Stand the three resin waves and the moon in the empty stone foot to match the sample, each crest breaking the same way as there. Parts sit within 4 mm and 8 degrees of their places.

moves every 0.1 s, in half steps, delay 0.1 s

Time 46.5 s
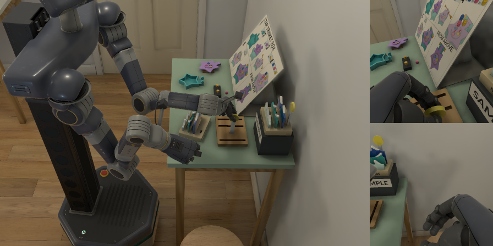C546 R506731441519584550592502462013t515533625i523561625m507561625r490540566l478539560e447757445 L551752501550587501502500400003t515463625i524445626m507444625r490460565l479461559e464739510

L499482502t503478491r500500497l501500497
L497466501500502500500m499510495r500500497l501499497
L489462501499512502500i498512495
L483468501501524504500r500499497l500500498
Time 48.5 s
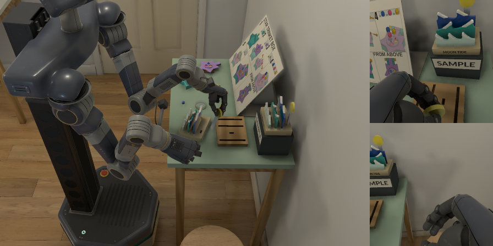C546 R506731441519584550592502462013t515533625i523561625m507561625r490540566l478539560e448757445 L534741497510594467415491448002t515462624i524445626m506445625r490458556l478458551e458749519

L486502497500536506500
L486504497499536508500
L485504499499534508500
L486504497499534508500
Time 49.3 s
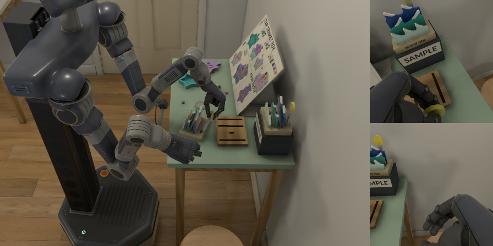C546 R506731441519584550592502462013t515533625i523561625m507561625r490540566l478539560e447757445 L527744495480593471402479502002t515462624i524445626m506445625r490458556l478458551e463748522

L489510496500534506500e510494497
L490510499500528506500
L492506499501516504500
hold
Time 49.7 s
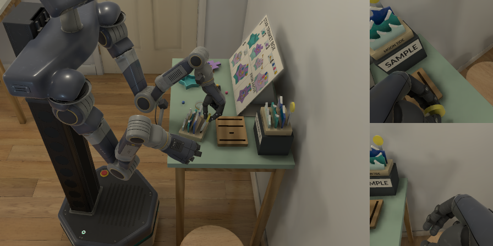C546 R506731441519584550592502462013t515533625i523561625m507561625r490540566l478539560e448757445 L525746494469592476406475523002t515462624i524445626m506445625r490458556l478458551e464748522

L497498501500502500500
hold
hold
hold
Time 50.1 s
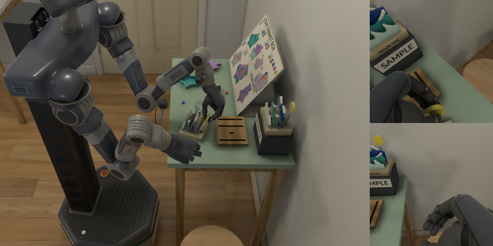C546 R506731441519584550592502462013t515533625i523561625m507561625r490540566l478539560e448757445 L525746494468592478407474525002t515462624i524445626m506445625r490458556l478458551e465747522

L498504499501498498500
L496508499503496497500
L496510501503496497500
L497506501
L500504500
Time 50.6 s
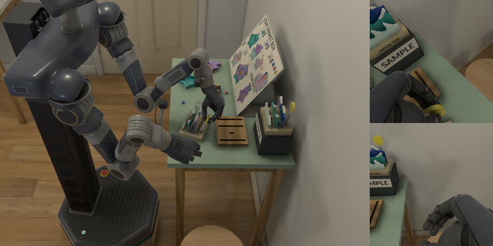C546 R506731441519584550592502462013t515533625i523561625m507561625r490540566l478539560e448757445 L524748494470593478406475523002t515462624i524445626m506445625r490458556l478458551e463749523

L504502499
L507502498
L501500498497500497500
L490500499494500492500
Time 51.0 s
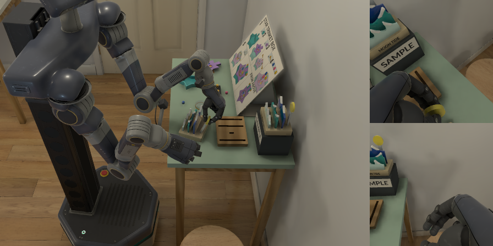C546 R507731441519584550592502462013t515533625i523561625m507561625r490540566l478539560e448757445 L526749494470593478406475523002t515462624i524445626m506445625r490458556l478458551e463749523

L487498502491502490500
L487498506491502490500t503480492i497513495r499499500
L488500511490502492500
L490500511490502492500
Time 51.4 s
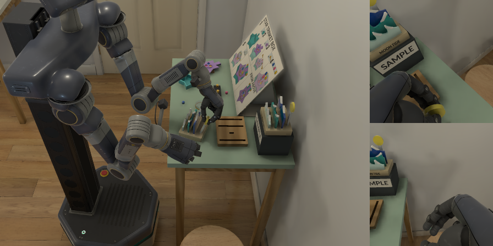C546 R506731441519584550592502462013t515533625i523561625m507561625r490540566l478539560e448757445 L524748494475593473405482525002t515462624i524445626m506445625r490457556l478458551e459752525

L490500511490502492500
L490500511489502494500
L492502512489500494500
L494502513491500495500
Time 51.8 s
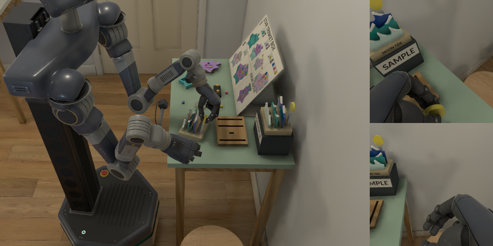C546 R506731441519584550592502462013t515533625i523561625m507561625r490540566l478539560e448757445 L522749496480592467404489528002t515462624i523445626m506445625r490457556l478458551e455755528

L494500513491502495500
L494502513489502496500
L494502513489500494500
L492502512491500495500
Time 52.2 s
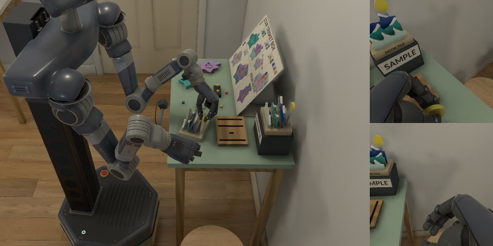C546 R507731441519584550592502462013t515533625i523561625m507561625r490540566l478539560e448757445 L521749498483590459404495529002t515462624i523445626m506445625r490457556l478458551e451758532

L490504511491500495500
L492504512491500495500
L492504510491500495500
L496502507495500496500
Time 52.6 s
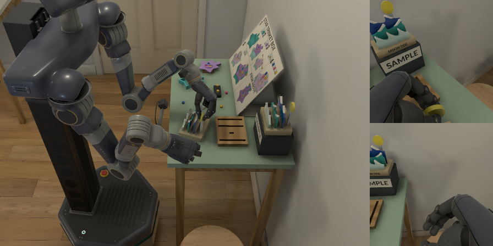C546 R506731441519584550592502462013t515533625i523561625m507561625r490540566l478539560e448757445 L520750500487587453404501529002t515462624i523445626m506445625r490457556l478458551e446760535

L497500503
hold
hold
Lt502487495i499509496m500507497
L497498501t500497499i500502499m500502499
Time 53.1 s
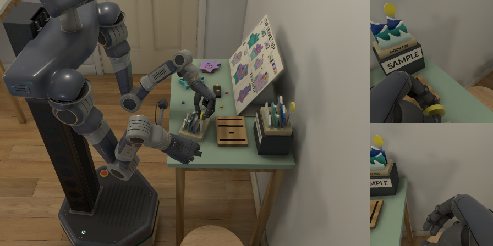C546 R507731441519584550592502462013t515533625i523561625m507561625r490540566l478539560e448757445 L520750501488587452404503529002t515462624i523445626m506445625r490457556l478458551e446760536

Lt500501500i500499500m500499500
Lt500502500i500497500m500497500
Lt500503500i500496500m500496500
Lt500503500i500496500m500496500
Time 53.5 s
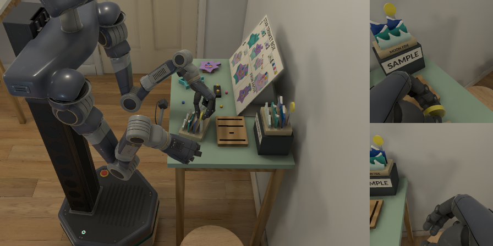C546 R506731441519584550592502462013t515533625i523561625m507561625r490540566l478539560e448757445 L519750501488587452404502529007t515465624i524443626m506443625r490457556l478458551e446760536

Lt500502500i499496500m500498500r500501502l500501501
Li500498500m500499500r500502503l500501504
Lr501503504l500501503
L499494504r500501506l501501505
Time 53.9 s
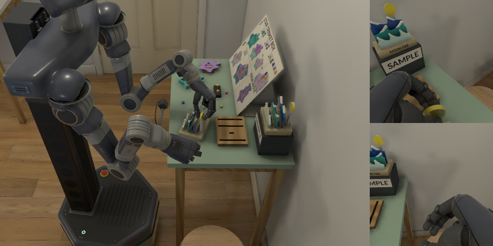C546 R506731441519584550592502462013t515533625i523561625m507561625r490540566l478539560e448757445 L519750501488587452404503529013t515467624i523439626m506440625r490458558l478459552e446760536

L501480511
L502464520r500500504l500500503
L502454526l500500502
L493444532t500507500i500493500m500493500r500500502
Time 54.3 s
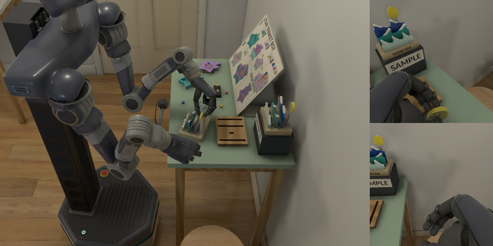C546 R506731441519584550592502462013t515533625i523561625m507561625r490540566l478539560e448757445 L520746503488587452404503529013t515467624i524439626m506440625r490459564l478460557e449759534

L478428539t500514500i500486500m500486500
L471422541501500498500t500512500i500488500r500500501e563474507
L477442530l501501501e555490561
L484464522e541500592
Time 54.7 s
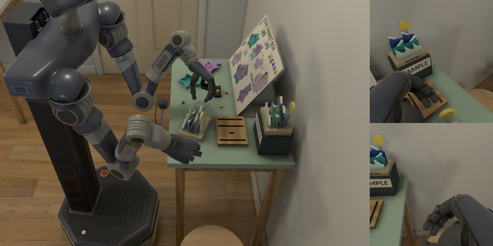C546 R506731441519584550592502462013t515533625i523561625m507561625r490540566l478539560e448757445 L517732510489587452404503528036t515478625i524428626m506428625r490460566l478460559e460754532

L485474518e532496591
L486472516e529490582
L486470516e527484575
L486468516e527478570
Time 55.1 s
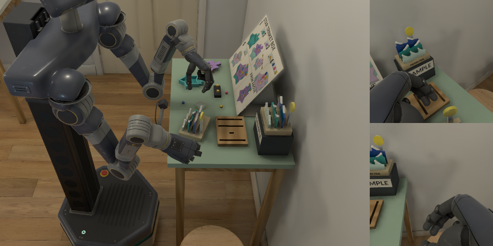C546 R507731441519584550592502462013t515533625i523561625m507561625r490540566l478539560e448757445 L514725515489587452404503529040t515481624i524426626m506426625r490460566l479461560e468753551

L485466518e527472568
L487474514499500502500e521476551
L493488508
hold
